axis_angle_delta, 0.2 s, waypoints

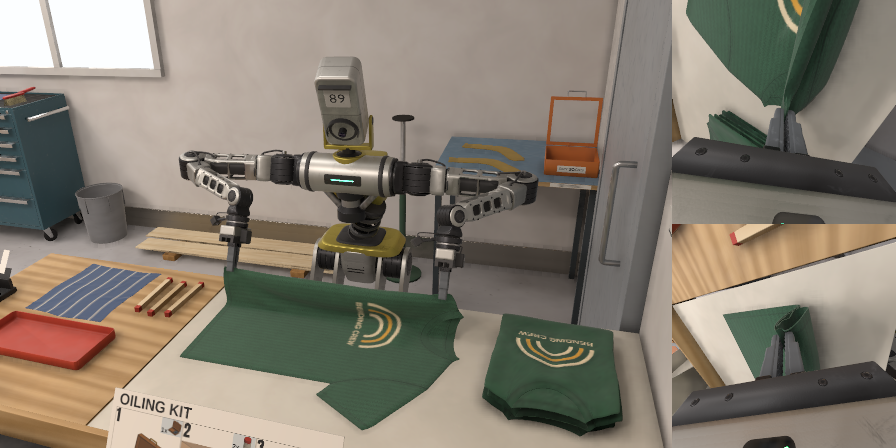R 370 -266 920, 45 0 -89, -89 -1 -45, 6. L 367 355 920, 46 0 -89, -89 -1 -46, 4. Base. Camera 1726 554 1729, -86 -31 -40, -32 95 -4

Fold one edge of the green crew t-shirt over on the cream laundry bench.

right position: -1.1 -0.1 -1.1; rotation: 0.02 1.00 0.00 2.5; gripper: 0.1
left position: -1.1 0.0 -1.0; rotation: 0.02 1.00 0.00 2.5; gripper: 0.1
base: 0.0 0.0 0.0
